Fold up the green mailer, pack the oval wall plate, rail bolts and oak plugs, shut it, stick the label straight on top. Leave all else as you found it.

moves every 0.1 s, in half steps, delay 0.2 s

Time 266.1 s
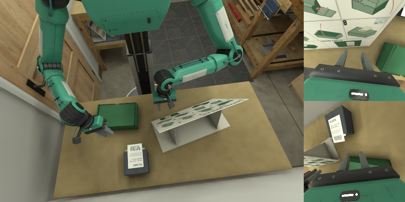C564 R439685295553585492415552491030e360652375 L508689332502598483401500487044e588647385

R530486474519492421500
R528486475510494421500
R527486473505498420500
R525486474504500422500
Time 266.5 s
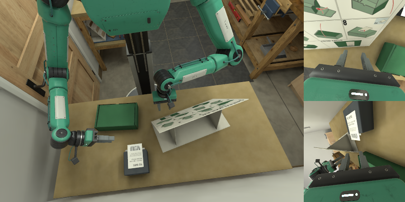C564 R445683289589544511455589499030e373657372 L508689331502598483401500487044e588647385

R517490485502502445500
R508494494500502478500
hold
hold
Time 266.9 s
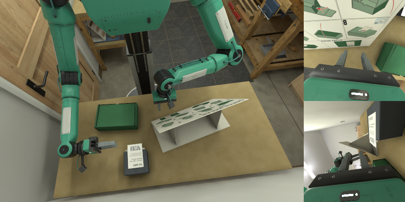C564 R449681284599500511500600500030e386660368 L508689331502598483401500487044e588647385

R497498504
R499498503500500500500
R503510501
R506542504
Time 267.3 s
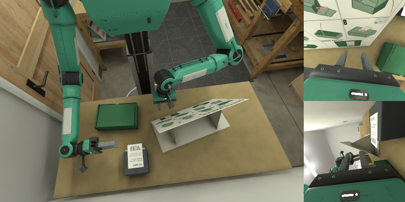C564 R449680284599500511500600500030e385660369 L508689332502598483401500487044e588647385

R509568505
R511578504
R515572504
R523560506
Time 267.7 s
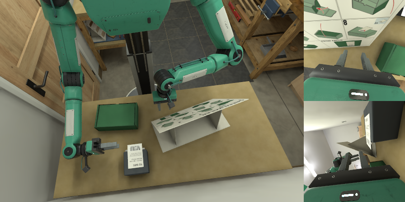C564 R450693284599500511500600500030e390660365 L508689332502598483401500487044e588647385

R532540506
R539518507
R537504506
R530498507
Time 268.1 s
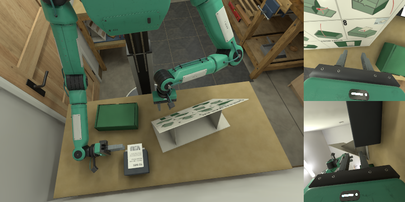C564 R456702285599500511500600500030e395660362 L508689331502598483401500487044e588647385

R521498506
hold
hold
R498498501500500500470
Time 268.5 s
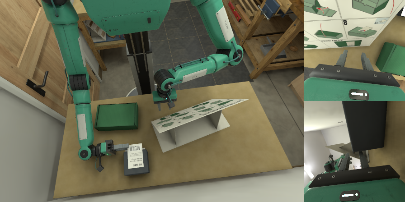C564 R461702285599500511500600500030e398661362 L508689332502598483401500487044e588647385

hold
hold
hold
hold
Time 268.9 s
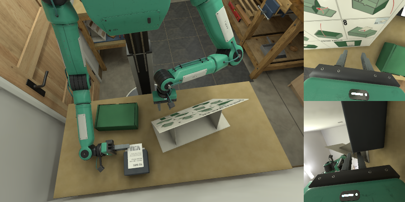C564 R461702285599500511500600500000e398660362 L508689332502598483401500487044e588647385

R500492504
R500484504
R500474509
R499464512
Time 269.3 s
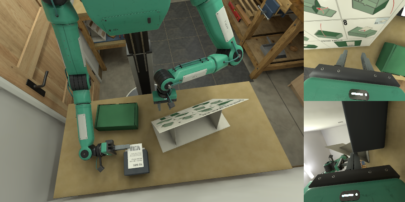C564 R461701285599500511500600500000e397661363 L508689331502598483401500487044e588647385

R497454517
R496448515
R496452515
R499458512
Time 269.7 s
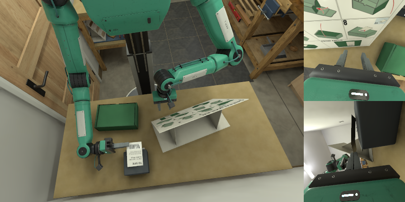C564 R461694288599500511500600500000e394663370 L508689332502598483401500487044e588647385

R500472509
hold
hold
hold
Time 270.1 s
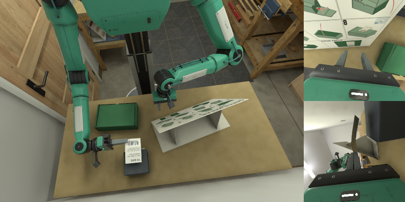C564 R461686289599500511500600500000e392663373 L508689332502598483401500487044e588647385

hold
hold
R499498503
hold
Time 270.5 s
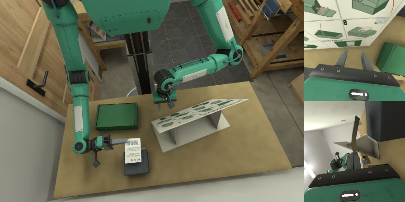C564 R461687289599500511500600500000e392663373 L508689331502598483401500487044e588647385

hold
R477480536 L462494494500502500482
R456464569500502500500 L422490487502504499500
R441456585500504500500e439506594 L398486483502506499500
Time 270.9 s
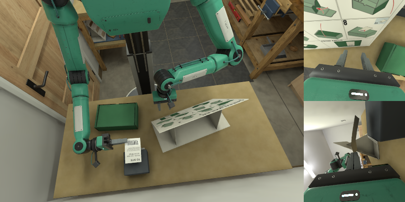C564 R460685291599500511500600500000e391664375 L506689331502598483401500488039e586648383

R441458585499504498500e442498591 L396488484502506499500
R443468588499504498500 L402488481501504502500
R446478589 L406488482503504501500
R446494589500502500500 L407488483503506501500e414502453
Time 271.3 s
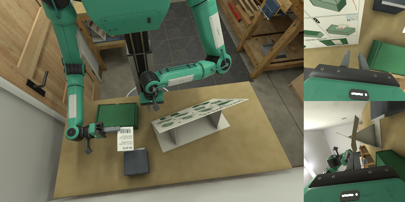C564 R449678307600500509500600500000e379664396 L487687328502599484400500491026e567652373

R446508589500504500500 L405488484e414496453
R445524587 L405488484501504502500
R447534586499502498500 L412488483501506502500
R449538583499502498500 L445492492
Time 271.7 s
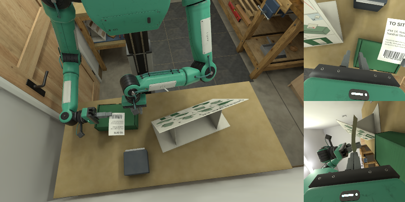C564 R438678325600501506499600500000e371660415 L467685324501599486400500494026e548652364

R456538578500502500500 L481496498
R476522550500502500500
R493508521
hold
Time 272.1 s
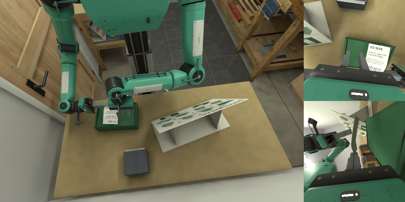C564 R427686341600500504500600500000e369656428 L456683322500599486400500497026e542652362

hold
hold
hold
R504498505 L504496503
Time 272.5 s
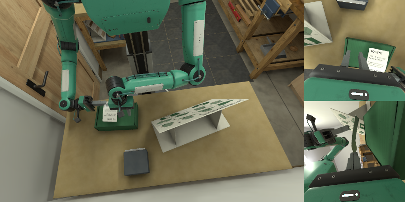C564 R427687342600500504500600500000e369656428 L457683322500599486400500497026e542652362

hold
hold
hold
L501498502
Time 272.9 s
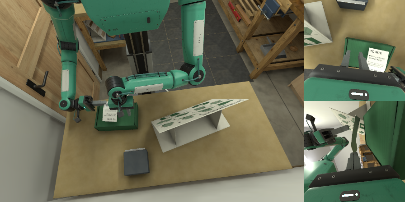C564 R427686342600500504500600500000e369656428 L457683322500599486400500497026e542652362

hold
R501506502500498500500 L487504502502500499500
R501522497500496500500 L460514500504500500500
R500532496500496500500 L438522497507500501500
